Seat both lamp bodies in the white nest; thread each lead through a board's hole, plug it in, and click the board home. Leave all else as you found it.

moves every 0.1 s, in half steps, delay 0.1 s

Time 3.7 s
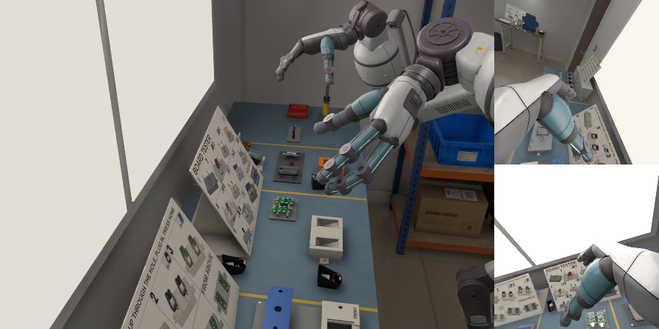C529 R541607564467563430410501543119t521486652i530630654m506630655e637664635 L532586413421560511504488599119t521514652i530370654m506370654e652566353

B479534510
B481532510
B483529509
B486525508
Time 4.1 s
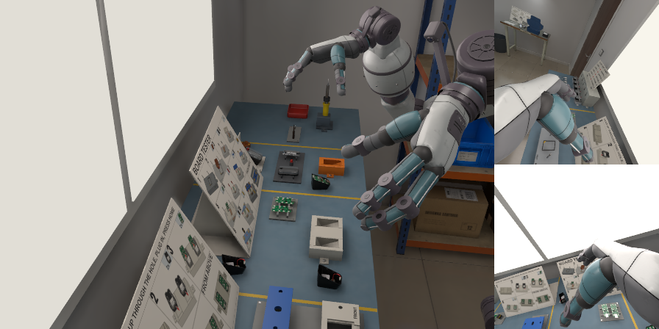C529 R545607543469563429409501541119t521486652i530630654m506630655e638664618 L541586393420560509502488599119t521514652i530370654m506370654e662567336

B489519506
B493513504
hold
hold
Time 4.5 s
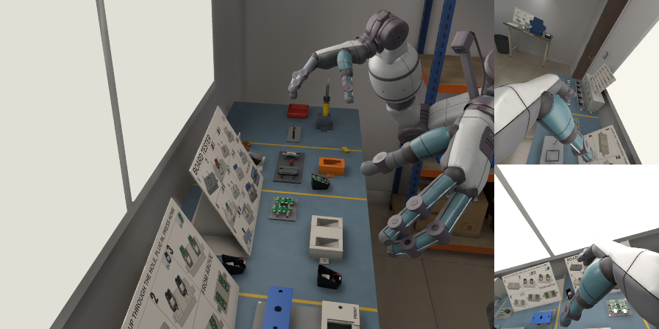C529 R546607534470564429408501540119t521486652i530630654m506630655e639664610 L544586384420560508500487599119t521514652i530370654m506370654e666567329

hold
hold
hold
hold
